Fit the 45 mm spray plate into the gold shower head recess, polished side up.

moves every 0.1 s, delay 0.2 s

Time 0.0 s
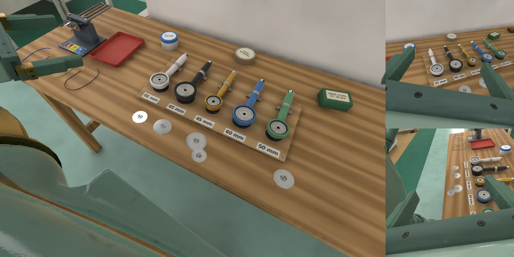C556 R567548295414532540540493591110e613577217 L442552339574525562559519422110e390580247

hold
Re506493495
R499500499e515482486
Re520473482
Re520470482 L500499499
Re518467483
Re515468485
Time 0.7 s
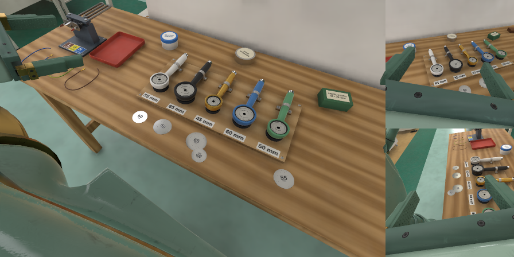C556 R567548295414532540540493591110e618571212 L442552339574525562559519422110e390580247

R501500499500500501500e512469488
Re510469490
Re508470492
Re507470493
Re505471495
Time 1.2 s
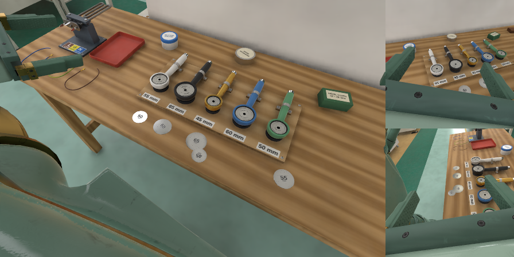C556 R567548295414532540540493591110e626554205 L442552339574525562559519422110e390580247

Re504471495
Re503472496
R500500500499500500500e501474499
Re500474500
Re500475499
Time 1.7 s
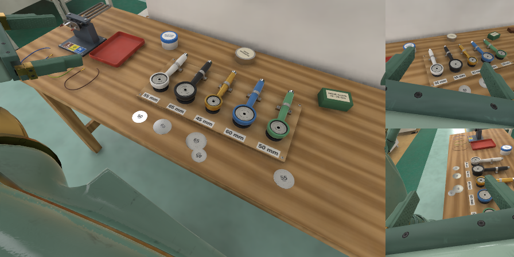C556 R567548295414531540540493591110e628538202 L442552339574525562559519422110e390580247

Re499475499
Re497472502
R499500499500500500500e497473501
R499501499500500500460e496475503 Le500501501
R494507502499502500460e496482504
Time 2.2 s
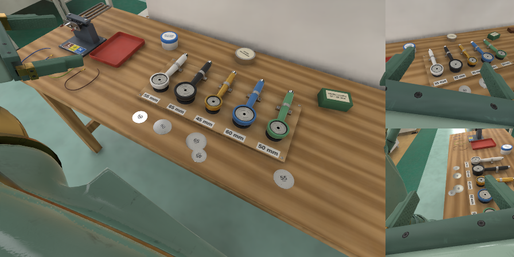C556 R567548295414532540540493591110e628524202 L442552339574525562559519422110e390580247

R486514505498505499460
R476524507497509498481
R470530510496511497500
R466534511496512497500
R465534511496513497500
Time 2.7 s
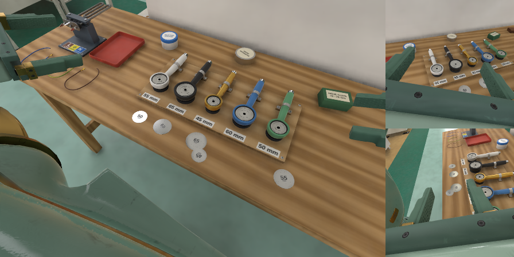C556 R560555298419534547549495587055e627517205 L442552339574525562559519422110e390580247

R465533510496513497500
R465533510496513497500
R465533511495513498500
R465534511495513498500
R466534511496512497500e479523548
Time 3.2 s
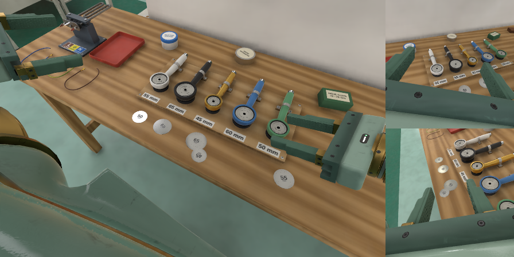C556 R541574305433543561567498574055e624520221 L442552339574525562559519422110e390580247

R465534510496512497500e476528547
R466534510496513497500e471531546
R467534510496513497500e466534543
R467536510496513498500e463537538
R468537509496512498500
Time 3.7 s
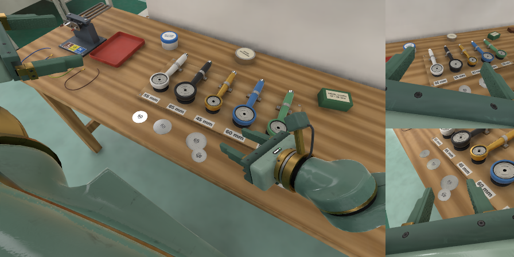C556 R523593311451551571582500557055e612532247 L442552339574525562559519422110e390580247

R472535508497511498500
R478531506497510498500
R484525504498508499500e476532508
R489518503498506499500e484527502
R494510502499504500500e490516501
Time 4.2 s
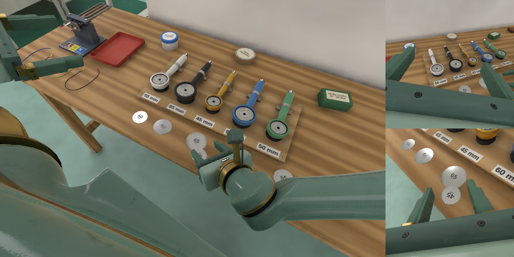C556 R509613315468557575592500539055e593551262 L442552339574525562559519422110e390580247

R498504500e496506500
hold
hold
R498509505
R497518509500500499500
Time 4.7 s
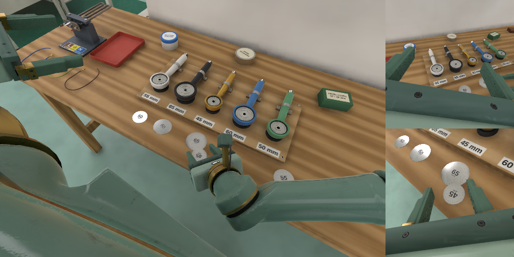C556 R507616316472558576594500535055e589558263 L442552339574525562559519422110e390580247

R498518507
R500513503
R500509501
R500507500
hold
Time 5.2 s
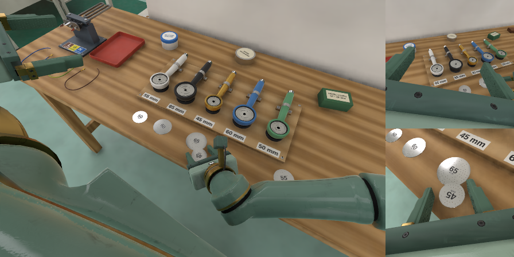C556 R506624319472559576594499535055e586562263 L442552339574525562559519422110e390580247

R500502499
hold
hold
R500502499499500500478
hold
hold
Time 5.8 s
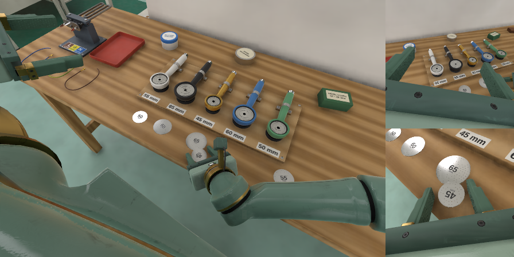C556 R506625319472558577594499535052e586563262 L442552339574525562559519422110e390580247

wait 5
R500498500
R500492500
R501483503
R503476507500501499500
R506470516500503499500
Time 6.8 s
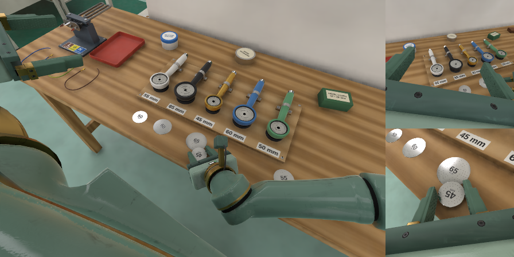C556 R506623319472559576594500535043e586562263 L442552339574525562559519422110e390580247

R511468525499505500500
R515473534499505500500
R517481540499505500500
R518490543499506499500
R518497543499506499500
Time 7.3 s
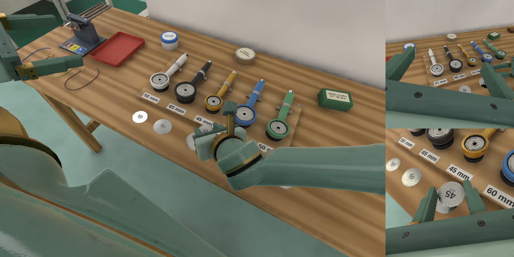C556 R512608332478560577596500528043e587550266 L442552339574525562559519422110e390580247

R515503536499504500500
R513504527499503500500
R508503515
R503501505500501500500
hold
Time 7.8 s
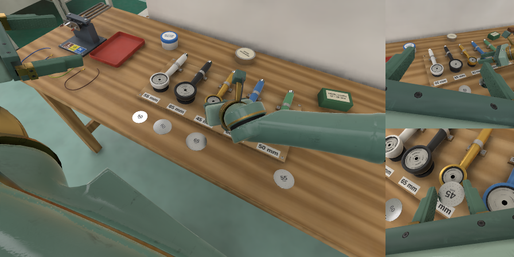C556 R520607351484561577598500520043e582544269 L442552339574525562559519422110e390580247

hold
hold
R498501507
R497502515
R497503519
R497505519
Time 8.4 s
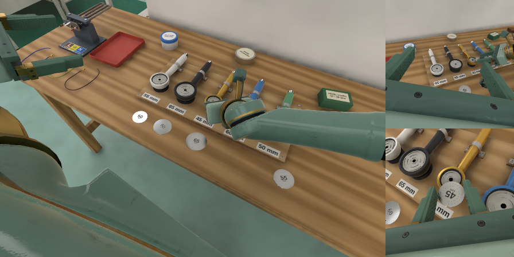C556 R520608353484561577598500520043e581545270 L442552339574525562559519422110e390580247

R498506513
R499506506
R500505501
R500505500
hold
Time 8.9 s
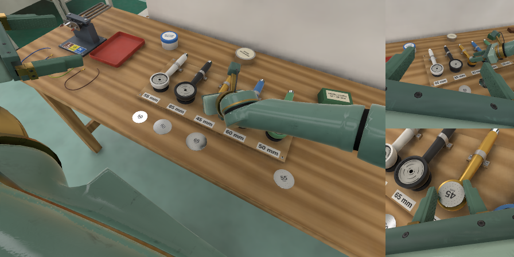C556 R518610361484561577598500520043e574546272 L442552339574525562559519422110e390580247

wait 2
R500500500
R500499501
hold
R501500500
hold
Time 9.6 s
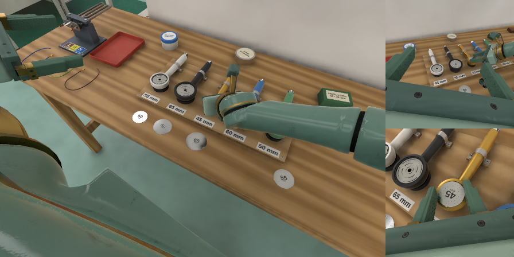C556 R518611361484561577598500520043e574547272 L442552339574525562559519422110e390580247

hold
R500500500
hold
R500500500500500500515
hold
hold
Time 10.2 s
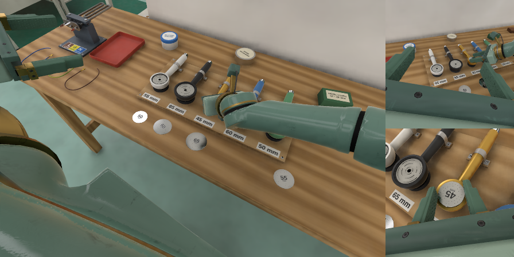C556 R519611361484561577598500520043e574547272 L442552339574525562559519422110e390580247

hold
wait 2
R500499499
R500492499
R501483497
R502472490
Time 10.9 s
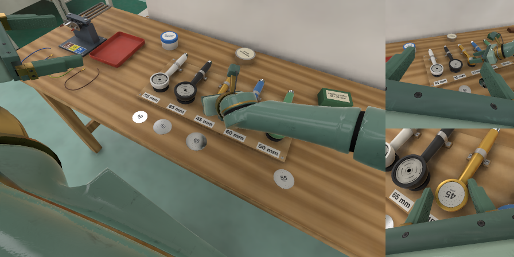C556 R518612361484561577598500520058e574547272 L442552339574525562559519422110e390580247

R503465484
R504467482
R504476483
R502487490
hold
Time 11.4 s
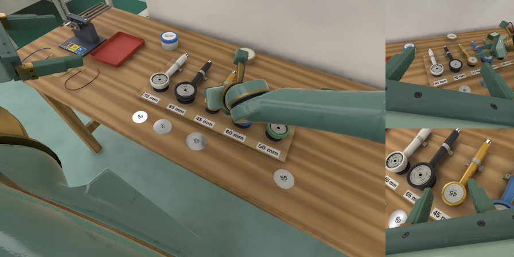C556 R520597355484561578598500520058e581537271 L442552339574525562559519422110e390580247

R500500499
R500500499
hold
hold
hold
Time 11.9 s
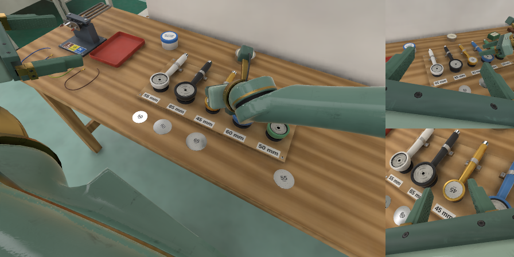C556 R520594353484561577598500520058e583534270 L442552339574525562559519422110e390580247

hold
hold
hold
hold
hold
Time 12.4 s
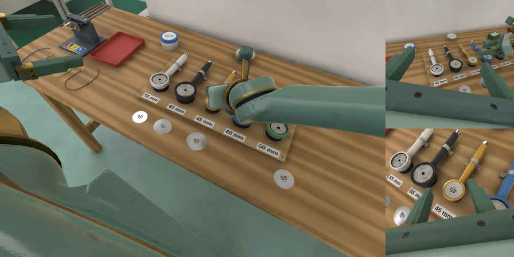C556 R520594353484561577598500520058e583534270 L442552339574525562559519422110e390580247

done
